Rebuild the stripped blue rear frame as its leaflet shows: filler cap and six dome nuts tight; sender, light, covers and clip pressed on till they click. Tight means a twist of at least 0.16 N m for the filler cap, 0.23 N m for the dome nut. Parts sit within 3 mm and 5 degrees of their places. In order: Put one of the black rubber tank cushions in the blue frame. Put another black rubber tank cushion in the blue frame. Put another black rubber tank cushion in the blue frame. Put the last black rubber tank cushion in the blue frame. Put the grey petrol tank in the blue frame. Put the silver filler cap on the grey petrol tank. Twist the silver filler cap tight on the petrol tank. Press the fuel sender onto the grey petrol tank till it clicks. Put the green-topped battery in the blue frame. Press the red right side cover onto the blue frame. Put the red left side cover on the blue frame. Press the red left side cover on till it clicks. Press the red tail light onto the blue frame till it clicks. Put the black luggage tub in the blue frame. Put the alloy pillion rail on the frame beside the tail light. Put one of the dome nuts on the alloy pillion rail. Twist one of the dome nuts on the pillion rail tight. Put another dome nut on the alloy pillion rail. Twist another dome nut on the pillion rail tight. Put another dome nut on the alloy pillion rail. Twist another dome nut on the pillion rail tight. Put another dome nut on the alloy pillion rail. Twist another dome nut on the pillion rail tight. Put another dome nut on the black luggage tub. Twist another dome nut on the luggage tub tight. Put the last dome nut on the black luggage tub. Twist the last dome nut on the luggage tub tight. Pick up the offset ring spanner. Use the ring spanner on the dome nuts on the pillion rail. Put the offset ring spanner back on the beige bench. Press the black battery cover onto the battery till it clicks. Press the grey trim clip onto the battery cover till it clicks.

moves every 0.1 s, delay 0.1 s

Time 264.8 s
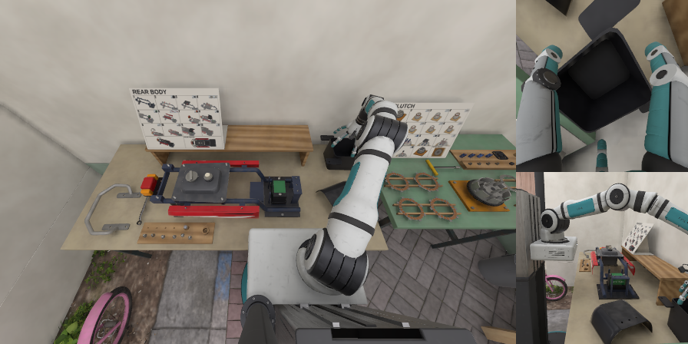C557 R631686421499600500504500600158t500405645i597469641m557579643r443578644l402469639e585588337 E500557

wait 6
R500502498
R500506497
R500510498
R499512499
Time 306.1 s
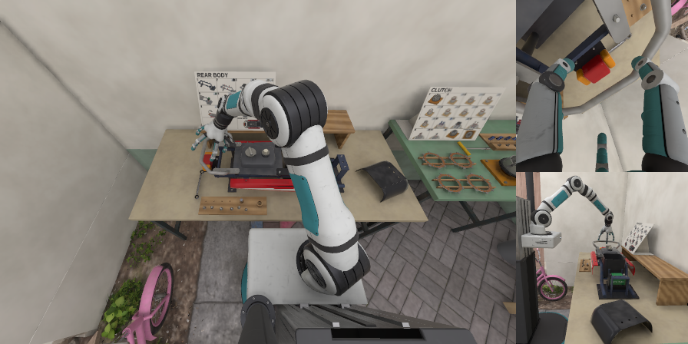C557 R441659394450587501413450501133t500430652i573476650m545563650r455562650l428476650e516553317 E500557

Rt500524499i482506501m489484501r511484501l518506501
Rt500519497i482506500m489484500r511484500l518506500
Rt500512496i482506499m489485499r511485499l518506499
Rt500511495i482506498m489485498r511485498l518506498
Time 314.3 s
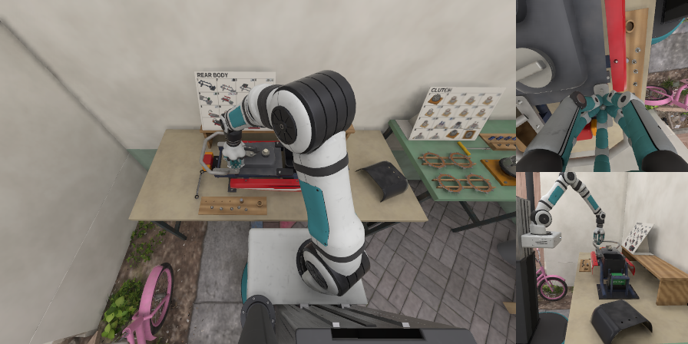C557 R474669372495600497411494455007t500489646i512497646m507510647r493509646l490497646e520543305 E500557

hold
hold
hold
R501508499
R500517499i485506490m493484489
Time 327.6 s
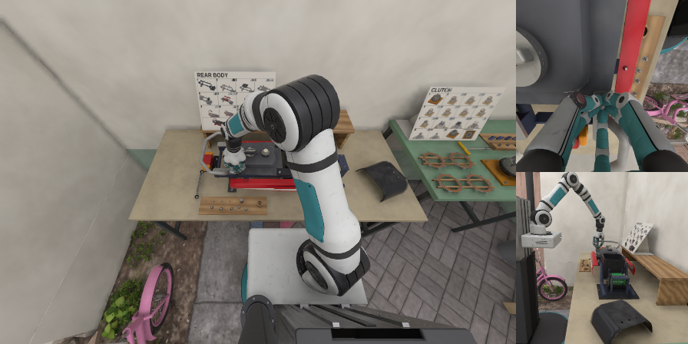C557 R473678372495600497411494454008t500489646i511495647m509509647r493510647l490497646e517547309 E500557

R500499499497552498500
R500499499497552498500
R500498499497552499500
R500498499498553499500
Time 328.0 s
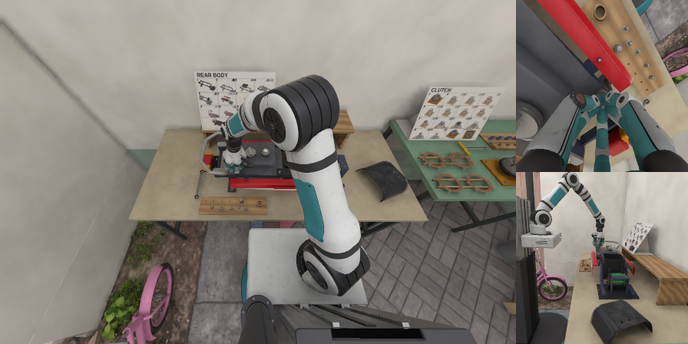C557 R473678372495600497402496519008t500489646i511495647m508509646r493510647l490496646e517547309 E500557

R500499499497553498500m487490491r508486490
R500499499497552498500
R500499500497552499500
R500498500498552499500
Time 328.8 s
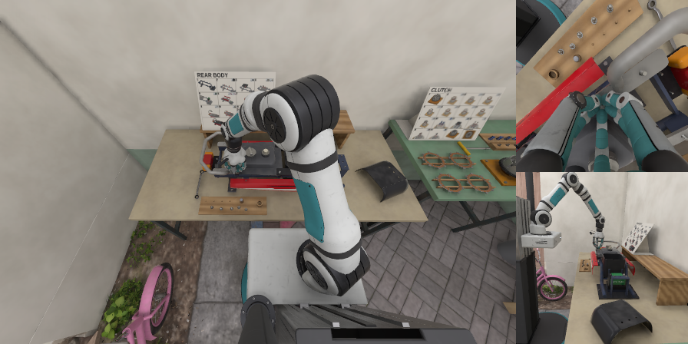C557 R473678372495600497517504599008t500489646i511496646m508509646r493510647l489496646e517547310 E500557

R500498500498552498500
R501499500498552499500
R501499500498552499500i487508491l514507491
R501499500497552499500
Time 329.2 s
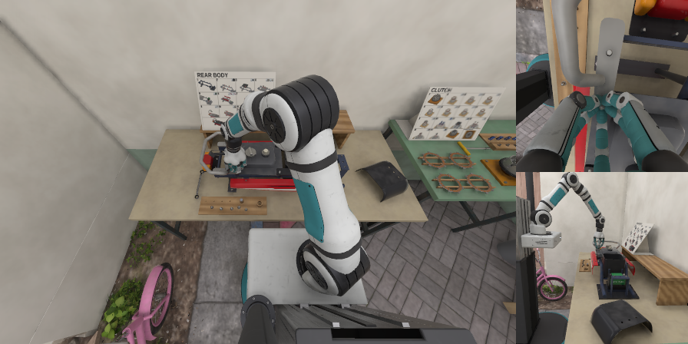C557 R473678372495600497580506559008t500489646i511496646m507510646r492510647l489496646e517547309 E500557

R501499500497552499500
R501499499497552498500
R501499499498552498500
R501499499498552498500
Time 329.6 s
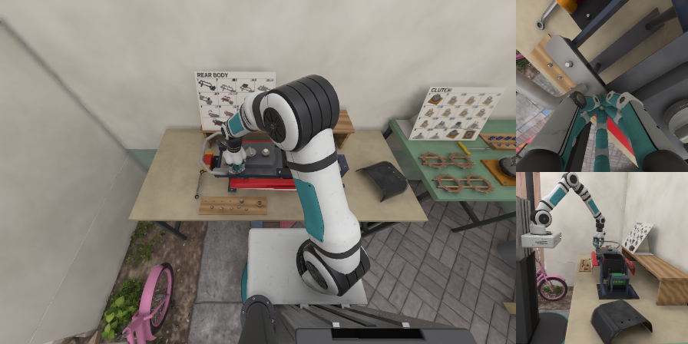C557 R473678372495600496597504477008t500489646i511497646m507510646r492510647l489496646e517547310 E500557

R501499499498550499500
R501499499498533499500
R501498499499513500500
Rt500508496i489506493m490491493r508488492l512507492
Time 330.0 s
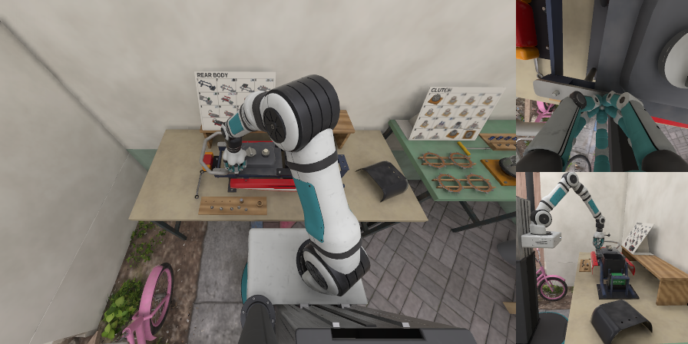C557 R473678372495600497570501428008t500489646i511497646m507510646r492510647l489496646e517547310 E500557

Rt500506497i491505495m492493495r507489494l510506494
Rt500505497i493504496m493494496r505491495l508505495
Rt500502499i497502498m497498498r502496498l503502498
Rt500500499i500500499m500500499r500500499l500499500
R501498499t500499500
R501497499500499500500i500500499m500500499r500500499l500500499
R501497499t500499500i501500500m500501500r500500499l499500500
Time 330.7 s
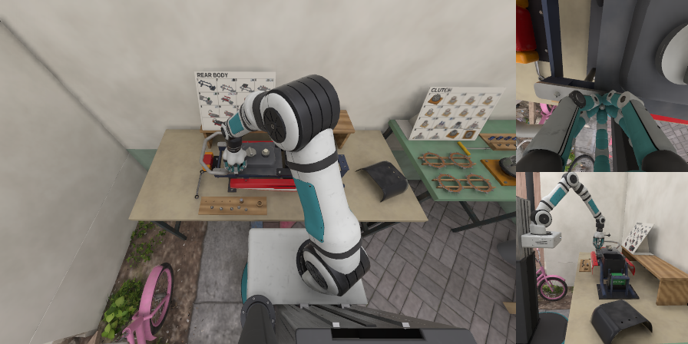C557 R473678372494600497569501427012t500487646i512496647m508511647r491512647l487496647e517547309 E500557

R501497499501497500500t500498500i502499500m501502500r498502500l498499500
R501497499501480501500t500496500i504499500m502503500r497503500l496499500
R501498499502460501500r498503500
R501499499503450502500i503499500
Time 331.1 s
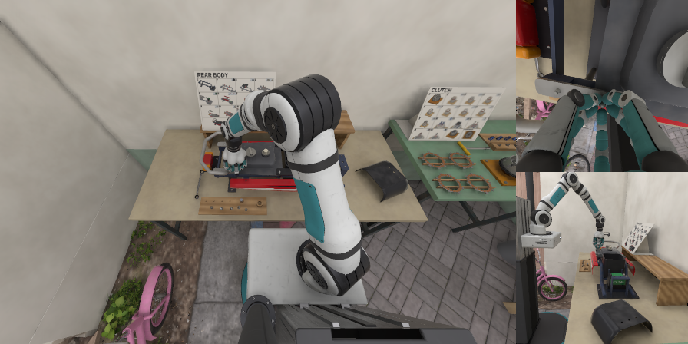C557 R473677372494600497577502436015t500485646i514496646m509513646r490513647l486495647e517547309 E500557

R501499499503448502500t500499500
R501499499503448502500t500499500
R501499499503448502500
R501499499503448502500
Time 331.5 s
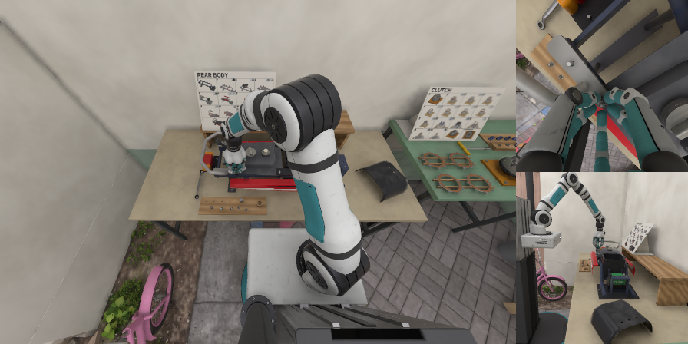C557 R473677372495600497599506516020t500483646i517495646m510514647r489515647l483495647e517547309 E500557

R501499499503448502500
R501499499503448502500
R501499499503448501500
R501499499503448501500
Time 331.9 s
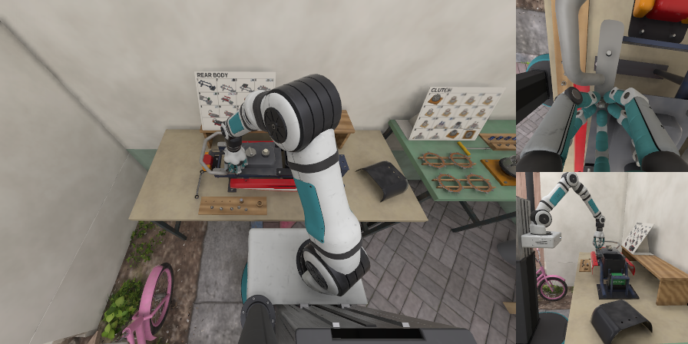C557 R473677372494600497560506580020t500482646i517495646m510514647r489515647l483495647e517547309 E500557

R501499499503448502500
R501499499502448502500
R501499499502448502500
R501499499503448502500
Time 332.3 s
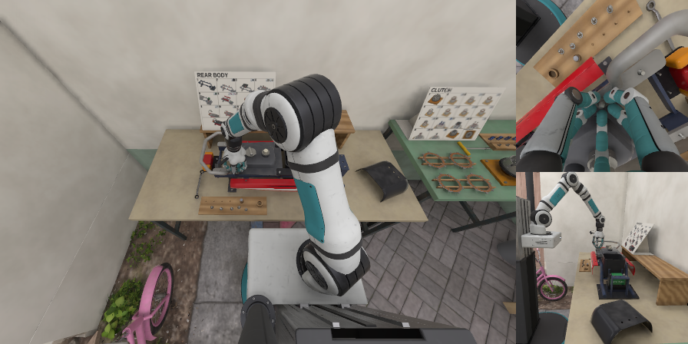C557 R473677372495600496487503599020t500482646i517495646m510514647r489515647l483495647e517547309 E500557

R501499499503448502500
R501499499503448502500
R501499499503448502500
R501499499503448502500
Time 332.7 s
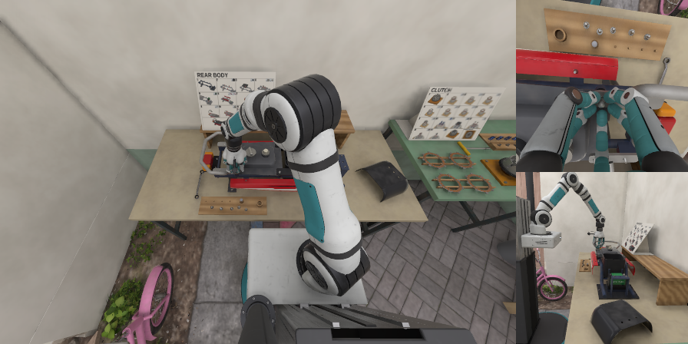C557 R473677372494600496428498569020t500482646i517495646m510514647r489515647l483495647e517547309 E500557

R501499499503448501500
R501499499503448501500
R501499499503448502500
R501498499503448502500
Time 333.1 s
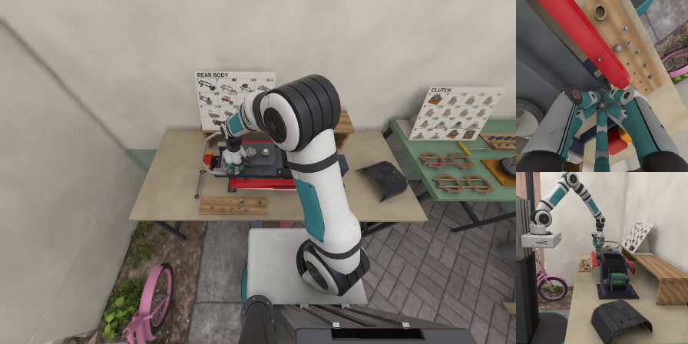C557 R473677372495600496400495500020t500482646i517495646m510514647r489515647l483495647e517547309 E500557

R501498499503448502500
R501499499503448502500
R501499499503448502500
R501499499503448502500
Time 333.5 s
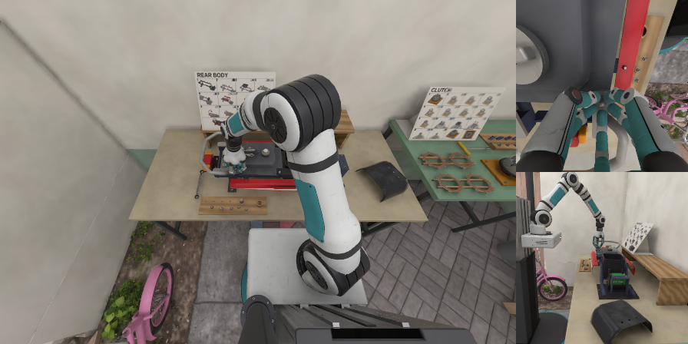C557 R473677372495600497429494430020t500482646i517495646m510514647r489515647l483495647e517547309 E500557

R501500499503448502500
R501501499503448502500
R501502499503453502500
R501501499502472501500
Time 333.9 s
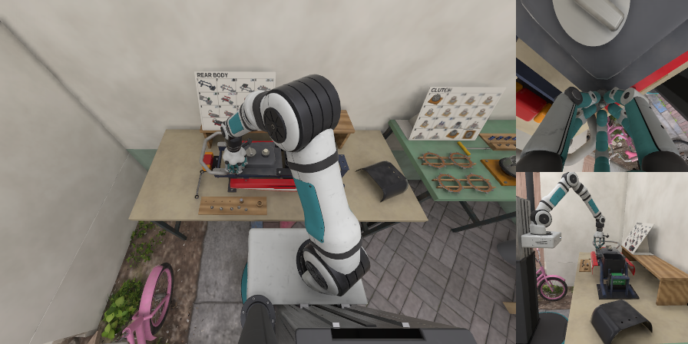C557 R473678372495600497506497400020t500482646i517495646m510514647r489515647l483495647e517547309 E500557

R501500499501490500500
hold
hold
Rt500502500i498500500m499498500r501498500l502500500
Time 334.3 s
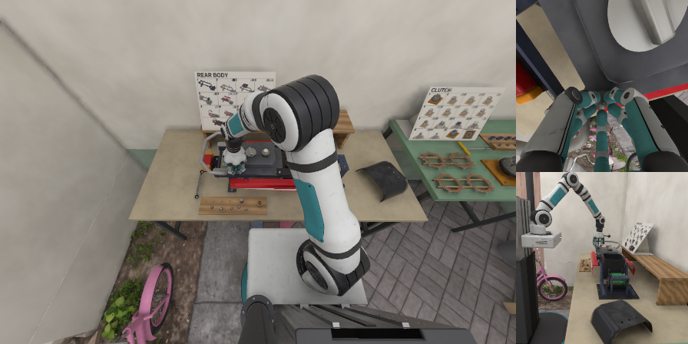C557 R473678372495600497523498403020t500482646i517495646m510514647r489515647l483495647e517547309 E500557

Rt500505500i496501500m497496500r503496500l505501500
Ri496501500
Rt500505500i495502500m497496500r503496500l505502500
Rt500505500i495502500r503496500l505502500
Rt500499500i499500500m500499500r503496500l505502500
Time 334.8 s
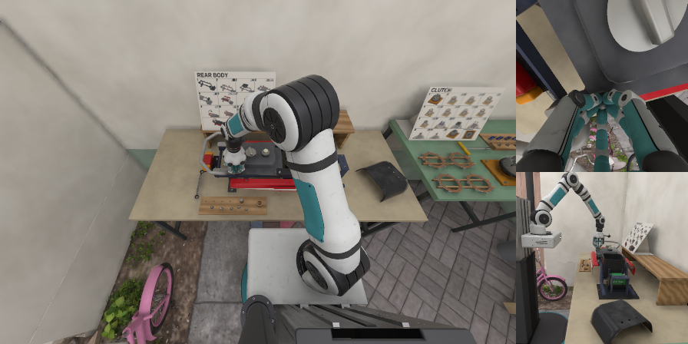C557 R473678372495600497523498403011t500487647i514496647m508512647r492511647l487496647e517547309 E500557

Rt500503498i496501497m497495497r503496497l504501497
Rt500507495i490503493m493490493r506492493l510503493
Rt500511494i485505491m490487490r508489491l514505490
Rt500508496i488504493m493490493r506492494l511504493
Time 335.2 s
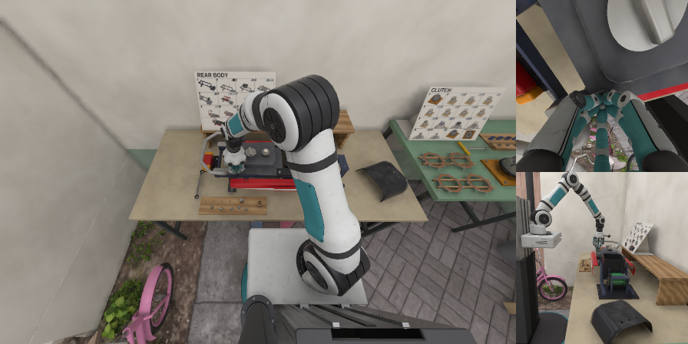C557 R473678372495600497523498403009t500488646i513496647m508511647r493509647l489496647e517547309 E500557

R501498499500505500500l510503494
R501498499499523500500i489504494
R501498499498542499500
R501498499497551499500i488505493m493489493r507491494l511503493
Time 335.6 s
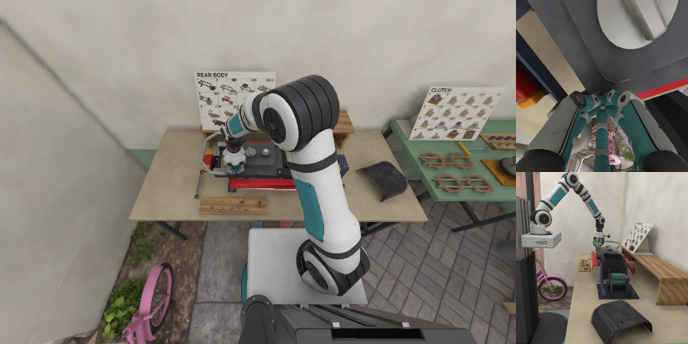C557 R473678372495600497509498400008t500488646i512496646m507510647r493509646l490497646e517547309 E500557

R501499499497552499500t500509495i486505492m493488492r508490493l512504492
R501499499497552498500t500510494i485506491m492487491r508489492l514504491
R501498499497552498500i484506490m491486490r509488491
R501498499497552498500
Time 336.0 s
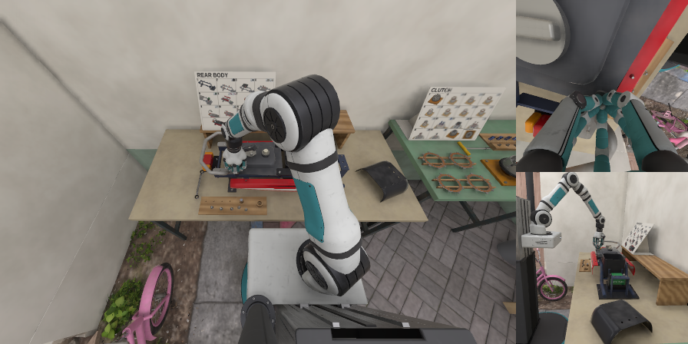C557 R473678372495600497438494422008t500488646i512496647m507510647r493509646l490497646e517547309 E500557

R501498499497552499500r509489491
R501498499497552499500
R501498499497552498500
R500498498497552498500
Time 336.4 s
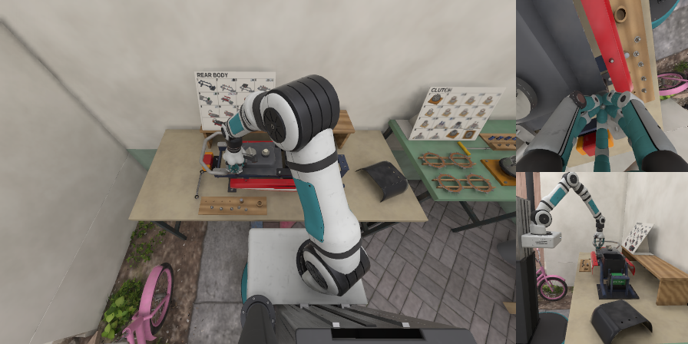C557 R473678372494600497401494487007t500489646i512496647m507510647r494509646l490496646e517547309 E500557

R500498498497552498500
R500498499498552499500
R500498499498552499500
R500498499497552499500
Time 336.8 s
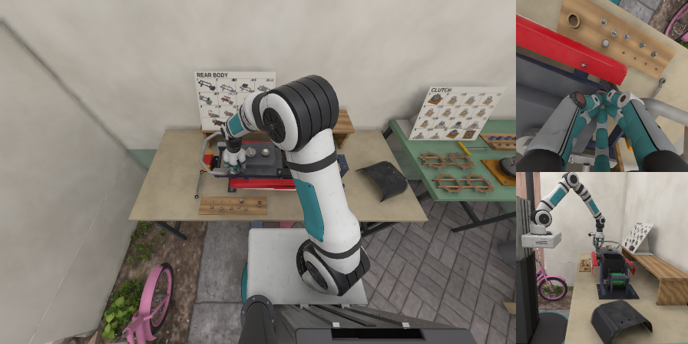C557 R473678371495600497420498560007t500488646i512496647m507510647r494509646l490496646e517547309 E500557

R500498499497552499500
R500498499497552499500
R500498499497552498500
R500498499497553498500
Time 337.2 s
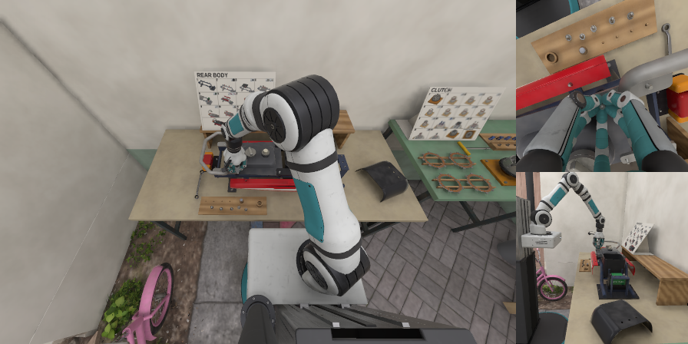C557 R473678371495600497484502599007t500488646i512496647m507510647r494509646l490496646e517547309 E500557

R500498499498553499500i484507490m492485491r508490493
R500498500498552499500
R500498500497552499500
R500498500497552499500
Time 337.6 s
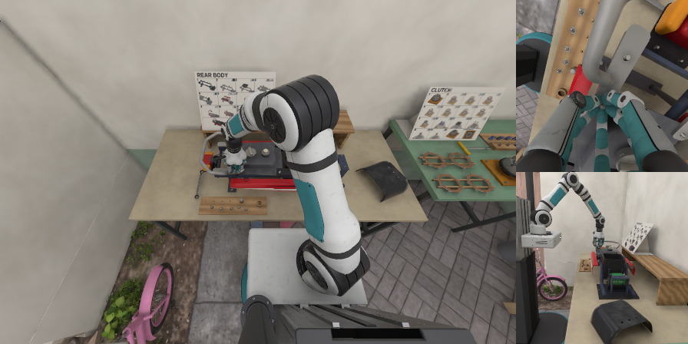C557 R473678371495600497565506576007t500488646i512496647m507510647r493509646l490496646e517547310 E500557

R500498500498552498500
R500498500498552498500
R500499500498552499500
R500499500498552499500
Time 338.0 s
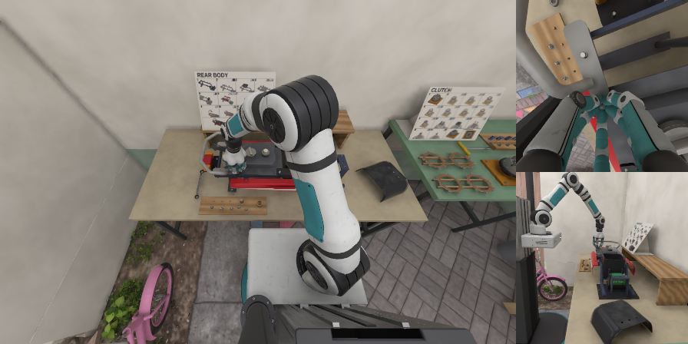C557 R473678371495600497598505519007t500488646i512496647m507510647r493509646l490497646e517547310 E500557

R501498500497552499500
R501498500497552499500
R501499500498546499500
R501499500499527499500
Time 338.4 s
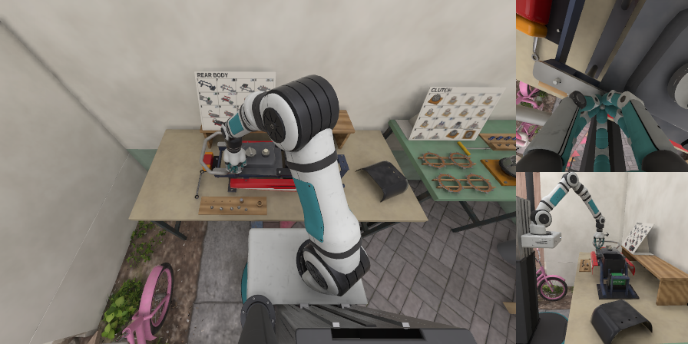C557 R473678371495600496584503445007t500488646i512496647m507510647r493509646l490497646e517547310 E500557

hold
R501498500500501500500
hold
Rm492485490r509489492
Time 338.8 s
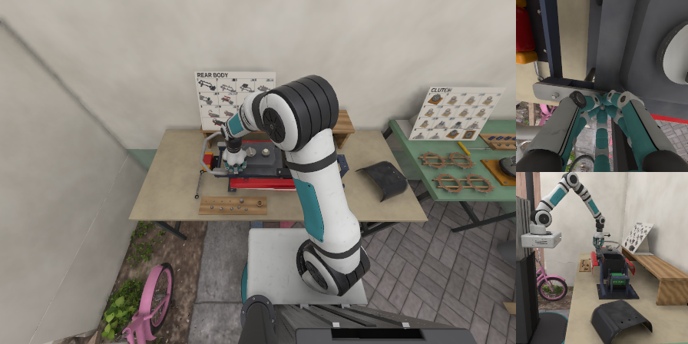C557 R473678372495600497568501427008t500488647i512496647m507510647r493509646l489496646e517547310 E500557

Rt500507497i489504494m495490494r506493495l509502495
Rt500502499i497501499m499497499r501498499l502501499
Rt500499500i501500500m500501500r500501500l499500500
R501497499
R501497499500498500500t500499499i501500499m501500499r500500499l500500499
R501497499m501500499r500500499l500499499
R501497499501492501500t500496499i503499499m502502499r498503499l497499499
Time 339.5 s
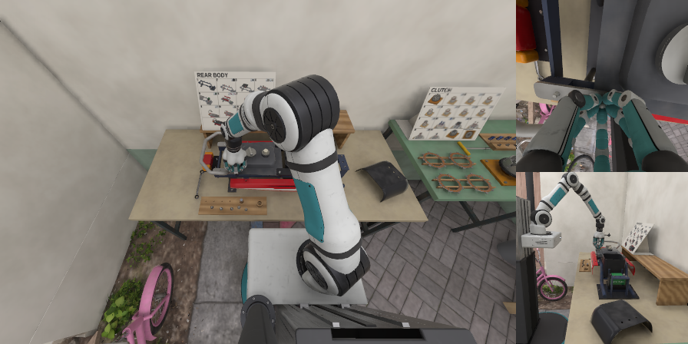C557 R473678372495600497569501428012t500487646i514496647m508512647r492511647l488496646e517547309 E500557

R501498499502474501500t500497500i504499500m503503499r497503499l496498499
R501499499502457501500i503499500m502503500r498503500l496499500
R501499499502449502500t500499501l497499501
R501499499503448502500t500499501
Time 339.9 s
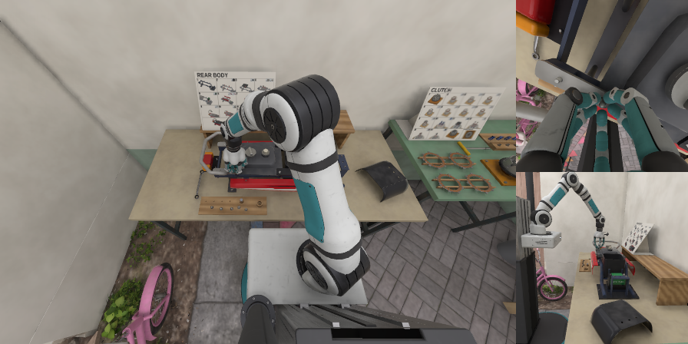C557 R473677372495600497596504474019t500483646i517495646m510515647r490514646l484495646e517547309 E500557

R501499499503448502500i500500501
R501499498503448502500t500499500m500499500
R501499499503448502500
R501499499503448502500
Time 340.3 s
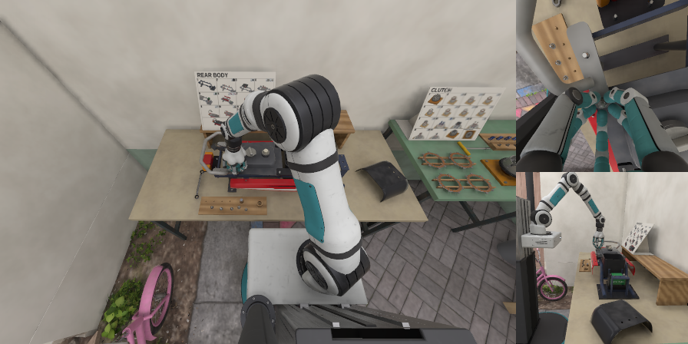C557 R473677372495600497592506539019t500482647i517495647m510515647r490514646l483494646e517547309 E500557

R501499499503448502500
R501499499503448502500
R501499499503448502500
R501499499503448501500
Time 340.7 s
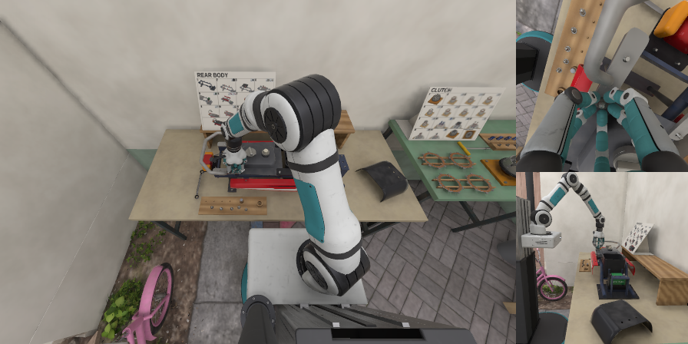C557 R473677372494600497538505592019t500482647i517495647m510514647r490514646l483494646e517547309 E500557

R501499499503448501500
R501499499502448502500
R501499499502448502500
R501499499503448502500
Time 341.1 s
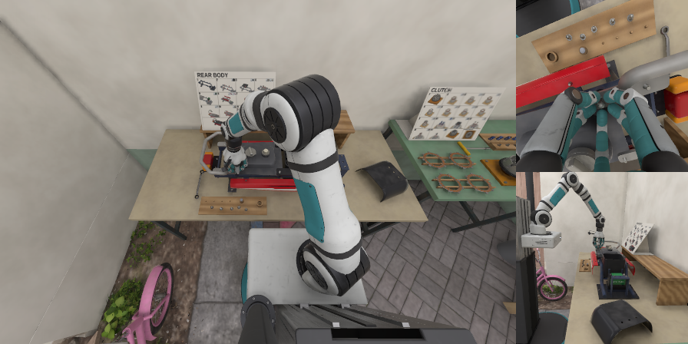C557 R473677372494600496454501589019t500482647i517495647m510514647r490514646l483494646e517547309 E500557

R501498499503448502500
R501498499503448502500
R501499499503448502500
R501499499503448502500
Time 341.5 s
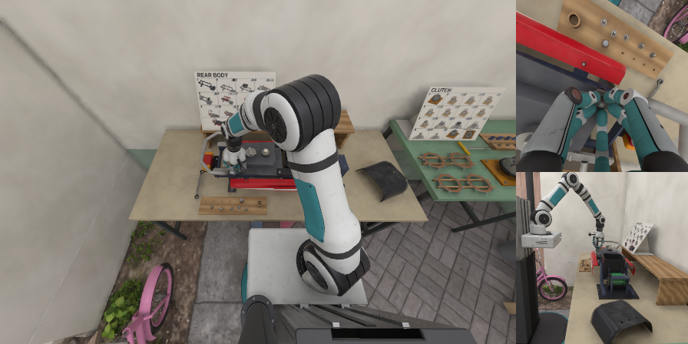C557 R473677372494600496409496541019t500482647i517495647m510514647r490514646l483494646e517547309 E500557

R501499499503448501500
R501499499504448501500
R501499499503448502500
R501499499503448502500
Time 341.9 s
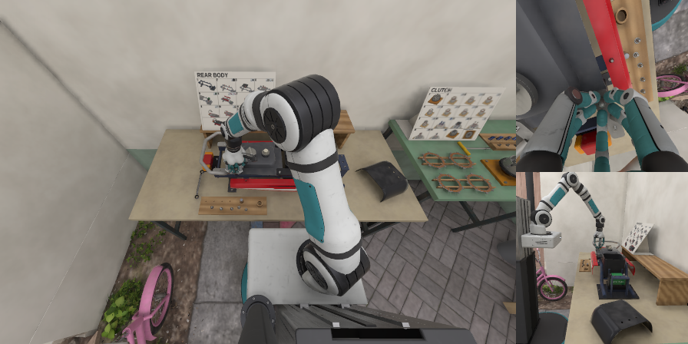C557 R473677371495600497406494466019t500482647i517495647m510514647r490514646l483494646e517547309 E500557

R501499499503448502500
R501499499503448502500
R501499499503448502500
R501500499503448502500
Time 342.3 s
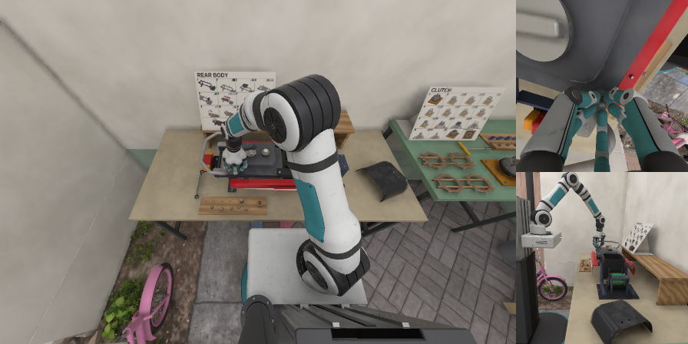C557 R473677372495600497456495410019t500482647i517495647m510514647r490514646l483494646e517547309 E500557

R501501499503448502500
R501502499502458501500
R501501499501478501500
R501499499501493501500
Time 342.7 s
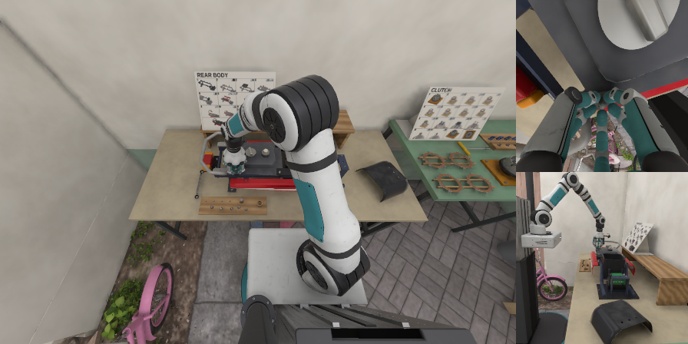C557 R473678371495600496521497402019t500482647i517495647m510514647r490514646l483494646e517547310 E500557

hold
hold
Rt500503500i496501500m498498500r501499501l502501500
Rt500505500i494502500m497496500r502497501l504501500
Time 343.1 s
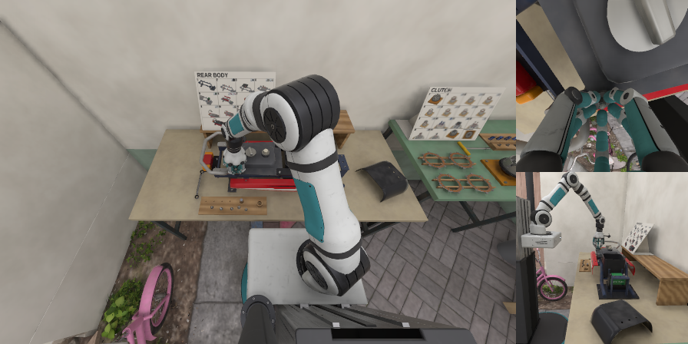C557 R473678372494600497523498403019t500482647i517495647m510514647r490514646l483494646e517547309 E500557

Rt500505500m497496500
Rt500505500i494502499m497496500r503495500l504502500
Rt500505500i498500499r503495500l504502500
Rt500500499m500500499r501499499l505502500
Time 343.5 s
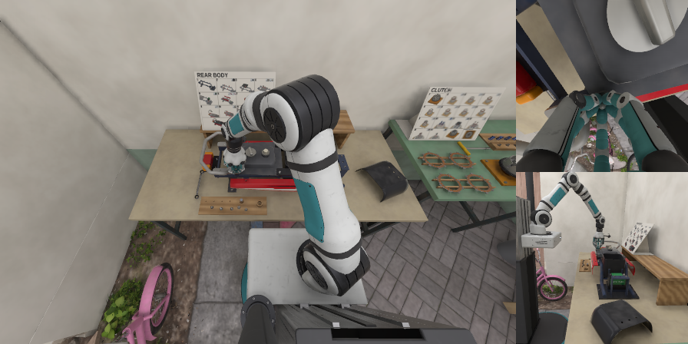C557 R473678372494600497523498403011t500487647i512496648m508511648r492511648l487496647e517547309 E500557

Rt500504497i493502496m496494496r504495496l505501497
Rt500508495i487504493m493490493r507491493l509503494
R501500499499510499500i486505493m492489493r507490493l510503493
R501499499498530499500t500508496i487504493
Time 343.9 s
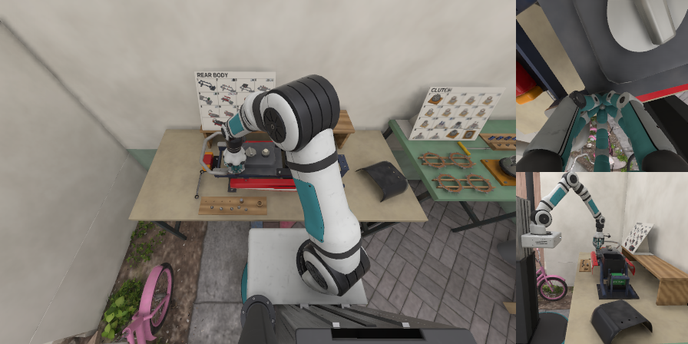C557 R473678372495600497517498402008t500488646i511496647m507510647r493510647l488496646e517547310 E500557

R500499499498545499500i488504493m493491494
R500499499498551498500t500508496i487506492m491490493r507489493l511504493
R500499499497552498500t500510494i485507490m490488491r509487491l513504491
R500499499497552499500i484507489m489488490r509486490l514504491
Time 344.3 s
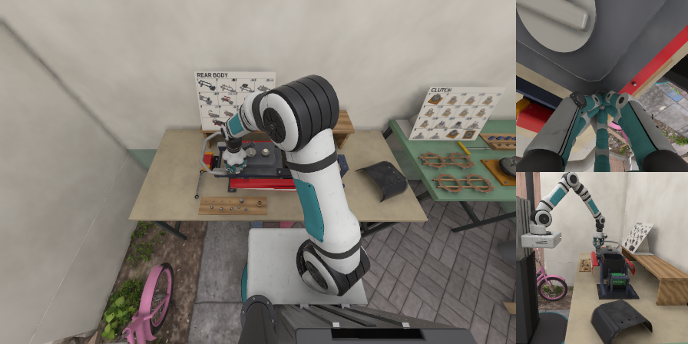C557 R473678372495600497458495410008t500488646i511496647m508509647r493510647l489496646e517547309 E500557

R501499499497552499500
R500499499497553498500i484507490l513505492
R500499499497553498500
R500499499498552498500
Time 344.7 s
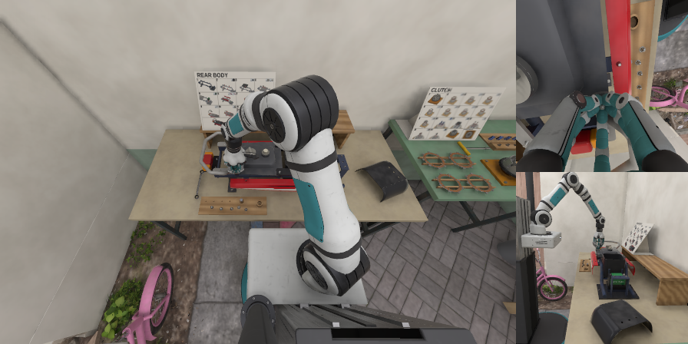C557 R473678372495600497404494474008t500489646i511496647m507509646r493510646l489496646e517547310 E500557

R500499499498552499500
R500499499497552499500
R500499499497552499500
R500499499497552498500
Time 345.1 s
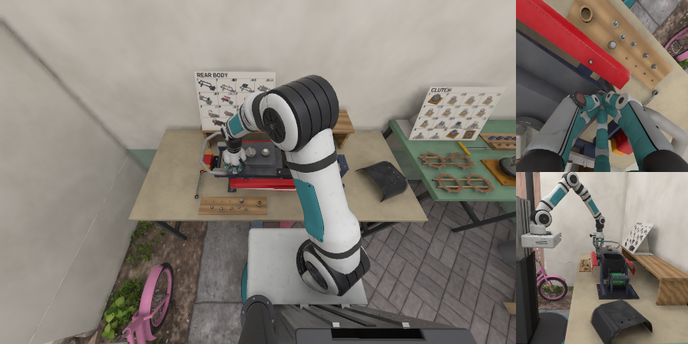C557 R473679372495600497408496540008t500489646i510496647m507509646r493510646l489496646e517547310 E500557

R500499499497552499500
R500499499497552499500
R500499499497552499500
R500499499497552498500
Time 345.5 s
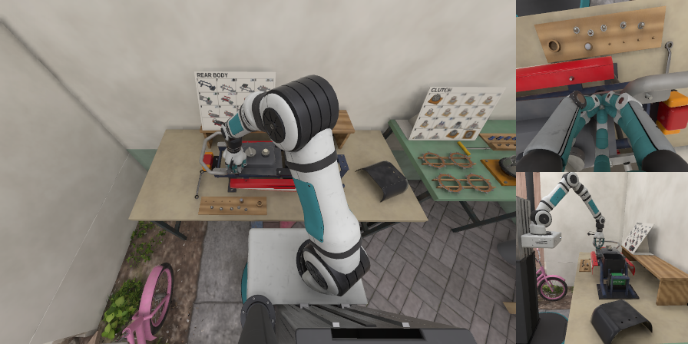C557 R473679371495600497462501592008t500489646i510496647m507509646r493510646l489496646e517547310 E500557

R501499499497552498500
R500499499498552499500
R500499499498552499500
R501499499497552499500
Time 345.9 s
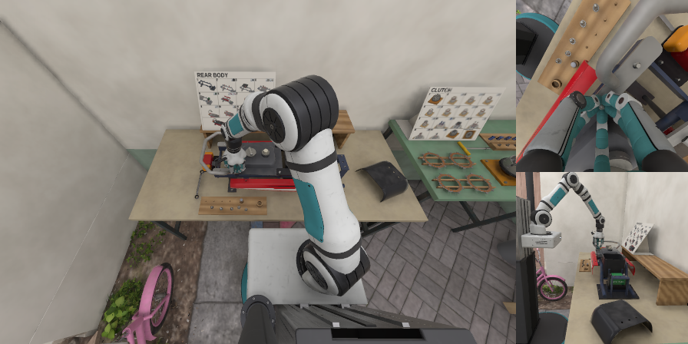C557 R473679372495600497545505589008t500489646i510496647m507509646r493510646l489496646e517547310 E500557

R501499499497552499500
R500499499497553498500i485508489m489489491r508486490l513506491
R500499499497552498500
R501499499497552499500
